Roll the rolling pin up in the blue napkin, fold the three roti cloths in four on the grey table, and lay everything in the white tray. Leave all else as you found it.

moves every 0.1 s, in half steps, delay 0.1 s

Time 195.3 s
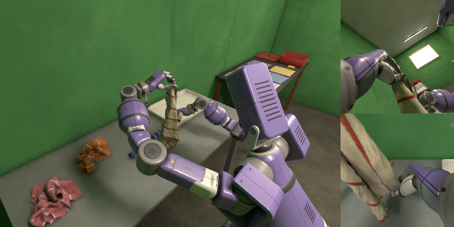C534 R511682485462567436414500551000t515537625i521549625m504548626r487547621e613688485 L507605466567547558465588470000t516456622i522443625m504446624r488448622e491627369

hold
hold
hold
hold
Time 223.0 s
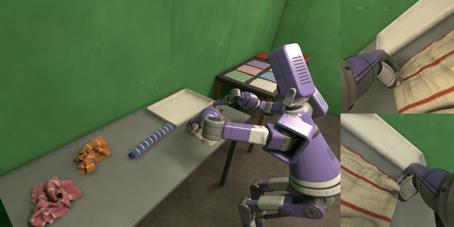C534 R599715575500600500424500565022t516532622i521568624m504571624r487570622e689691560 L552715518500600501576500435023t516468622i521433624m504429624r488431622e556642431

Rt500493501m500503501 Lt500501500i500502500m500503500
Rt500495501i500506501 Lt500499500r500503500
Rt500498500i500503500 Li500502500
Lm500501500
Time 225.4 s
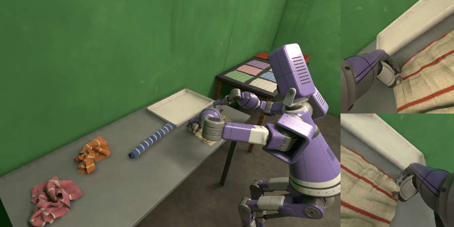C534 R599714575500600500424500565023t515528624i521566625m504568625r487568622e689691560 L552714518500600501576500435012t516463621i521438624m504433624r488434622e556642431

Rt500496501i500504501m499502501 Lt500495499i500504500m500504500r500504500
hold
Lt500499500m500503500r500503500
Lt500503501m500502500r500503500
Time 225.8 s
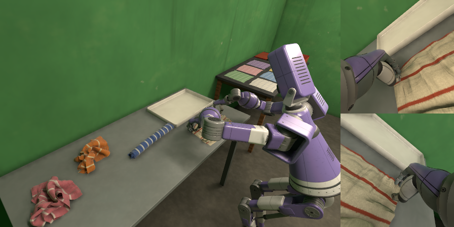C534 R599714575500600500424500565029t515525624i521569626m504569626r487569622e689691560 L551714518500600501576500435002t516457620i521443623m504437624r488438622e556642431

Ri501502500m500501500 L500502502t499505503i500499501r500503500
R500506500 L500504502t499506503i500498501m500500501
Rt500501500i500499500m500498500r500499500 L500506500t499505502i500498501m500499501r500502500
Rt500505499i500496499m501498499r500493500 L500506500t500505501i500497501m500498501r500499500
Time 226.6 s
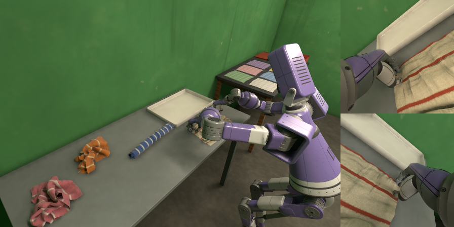C534 R599714575499600500424500565010t516537622i521561624m504564624r487562622e689691560 L551714519500600501576501435017t515469623i521438625m504436624r488435622e556642431

R500506500t500498501r500498500 Lt500506501i500494501m500496501
R500506500t499495502i500502501r500498500 Lt500505501i500495501m500497501
R500508500t499495502r500498500 Lt500504501m500497501
Ri500503501
Rt500495501i500502501 Lt500500501i500500501m500500501r500502500
Ri500503501m500501501r500501500 Lt500495500i500502500m500501500r500505500
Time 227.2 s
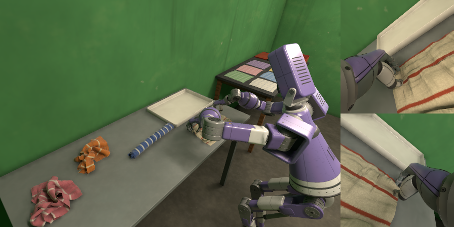C534 R599715575499600500424499565009t516537622i521559624m504563624r487559622e689691560 L551714519500600501576501435027t515474624i521432625m504432625r488433622e556642431

Rt500493502i500504501m500502501r500504500 L500510498t501488497i500507498m500503499
Rt499493502i500505501r500506500 L500510498t502481495i500511497m500506498r500504500
Rt499495502i500504501r500503500 L500508500
Ri500502501m500500501r500502500 L500506500r500502500
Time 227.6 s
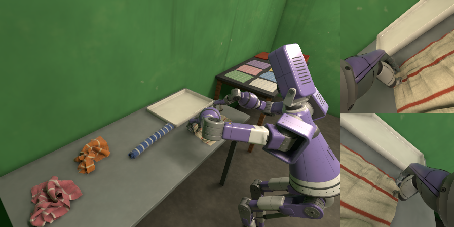C534 R599714575499600500424499565013t515534623i521562624m504563624r487562622e689691560 L551715519500600501576501435011t516463622i521439624m504436624r488438622e556642431

Rt500499501r500496500 Li500503499m500503500r500503500
R502508500t500504500i500498500m500499500r500495500 L500508500t500498499
Rt500506498i500496499m500498499 Lt499500500i500502500m500501501r500502500
R500508500t500503499i500497499r500497500 Lt499503501i500500501m500499501
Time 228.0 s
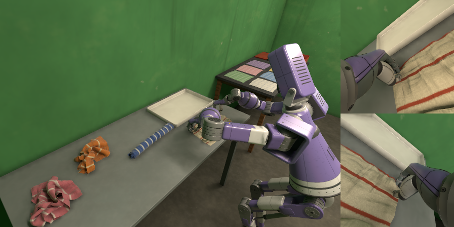C534 R599714575499600500424499565013t515535624i521562625m504563625r487561622e689691560 L551715519500600501576501435002t517458621i521442623m504440623r488441622e556643432

Rt500502500m500498500 Lm500499501r500501500
Rt500504499i500497500m500498500 Lt500495499i500503500m500501500r500501500
R500508498t501509497i500495499m500497500 Lt501493498i500503499
Rt501510496i500494498m500497499r500499500 Lt501491498i500505499m500502500r500501500
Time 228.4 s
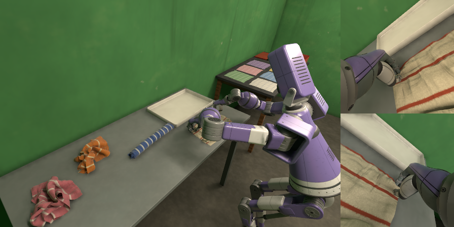C534 R599715575499600500424499565005t515540623i521559624m504561624r487558622e689691560 L551715519499600501576501435003t516460622i521443624m504441624r488442622e556643432

Rm500497499 Lm500503500r500502500
Rt501506498i500496499r500499500 Lt501492497
R500508500t501506498 L502510498t501491496i500506498m500503499r500502500
Rt501507498i500495499r500499500 Li500507498m500503499r500502500
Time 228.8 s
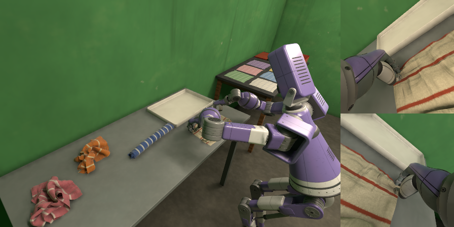C534 R599715575499600500424499565000t516543621i521557624m504557623r487557622e689691560 L551715519499600501576501435001t516459622i521443624m504442624r488444622e556643431

Rm500499500 L502508498
Rt501508497i500494498r500499500 Li499507498
Rr500499500
Rm500499500
Rt501508497 L500510498t501490497
hold
Rr500499500
Lt501490496m500503499
Lr500501500
Li500508498
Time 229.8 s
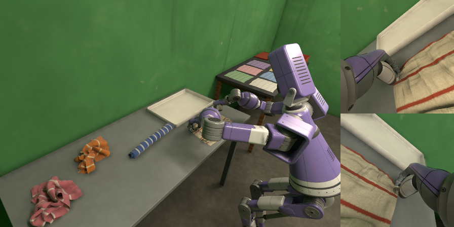C534 R599715575499600500424499565000t516544622i521557624m504556623r487554622e689691560 L552714519500600501576501435001t516459622i521444625m504443624r488447622e556643431

hold
Lt501489496
L500510498m500503499
hold
R500506500 L500506498
R500500500 L500500498
R500488500500500500500 L500490498500500500500m501503499
R500476498 L500478500500500502500r500501500
R500464498504500502500t501508497i499493498m500499500 L500464500t501489496i499508497m500504499
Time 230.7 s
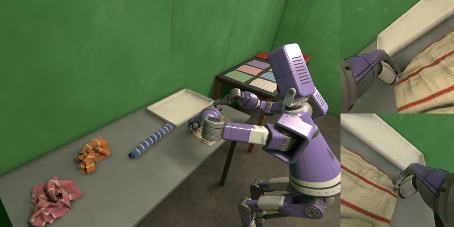C534 R599713575499600500424499565000t516544622i521557624m504556623r487554622e689691560 L551713519500600501576501435000t516458622i521444625m504444624r488447622e556642431

R500456500504500504500 L500456500502500504500
R500452500504500504500 L500452500504500504500
R500448500504500504500t501509497r500499500e494492506 L500450502504500504500t501488496i500509497e502474492
R500444502506500506500m500499500e494480512 L498446502504500506500e502470492
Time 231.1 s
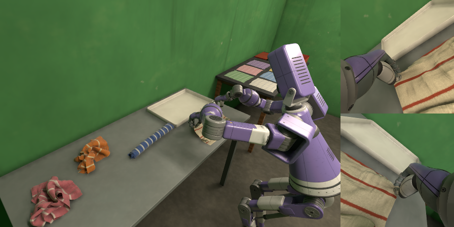C534 R599704575497600503424496565000t515544622i521557624m504555623r487554622e688689561 L551704519497600503576504435000t516458623i520444625m504444624r488448622e556639429

R498442502508500508500 L498440502506500508500e503472486
R496436504510500510500t501509496i500492497 L496436504510500510500t501488495m501504498r500501500e503474484
R494432504510500510500m501498499r500499500 L494432506512500512500i499510496
R494426506512500512500 L492428508511500514500
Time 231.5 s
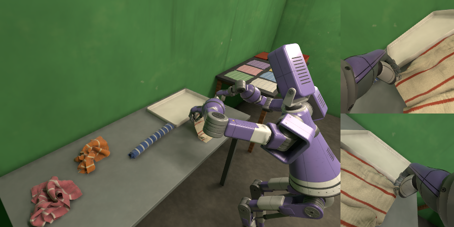C534 R598692575490599509425487565000t515544622i521557624m504555624r487553622e687685564 L550692520490599508575512435000t516458623i521443625m504444624r488448622e556633427

R492428506513498515500 L494428508513500515500
R492428508513500517500 L492428508513500515500
R492426510513500517500 L492428508513500517500e504476488
R492426508515500517500 L492426510513500517500e506472492
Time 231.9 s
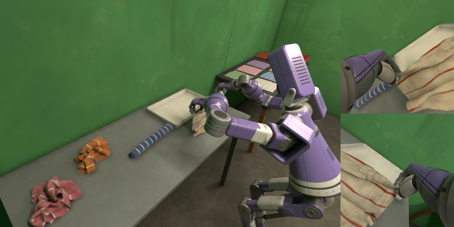C534 R596676577480596517427474563000t516544622i521557624m505555624r487553622e684681566 L548676521480597517573526437000t516458623i521443625m504444624r488449622e557629424

R492430508515500517500 L492428510513500517500e504476488
R490430508513500517500 L490430510513500515500e504480490
R488432510513500515500 L490432510513500515500e504482492
R488432512513500515500 L488432510515500515500e504486492
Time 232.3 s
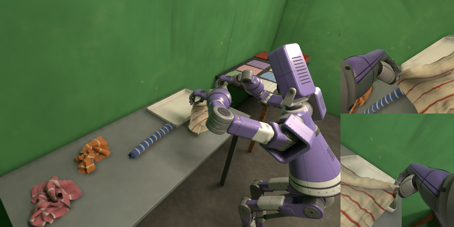C534 R594662579469591526431459559000t515544622i521557624m505555624r487553622e682676567 L546661524469592526569540440000t516458623i521443625m504444624r488449622e558624423

R488434512513500515500 L488434510515500517500e504486492
R488434512513500517500 L488434512515500517500e506484500
R488436512515500517500 L487436514513500517500
R486434511515500519500 L485434513513500517500
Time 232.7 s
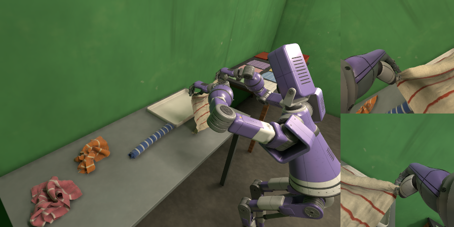C534 R591648582460585535436447555000t515544622i521557624m505555624r487553622e679672568 L543648526459584535564554445000t516458623i521443625m504444624r488449622e559621422

R483434513515500519500 L483434513515500517500
R485440513513500517500 L485440513515500517500
R486446511513500515500 L485446513513500515500e504488502
R490460508510500510500 L490460510510500512500m500504499
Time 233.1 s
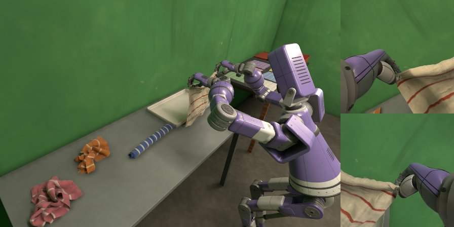C534 R587634585450575543443434549000t515544622i521557624m505555624r487553622e676669569 L540634529450575543557566451000t516458623i521443625m504444624r488449622e560619422

R494474506508500506500 L494472506508500508500
R496488504504500504500 L496488502
R498496502
L498500500
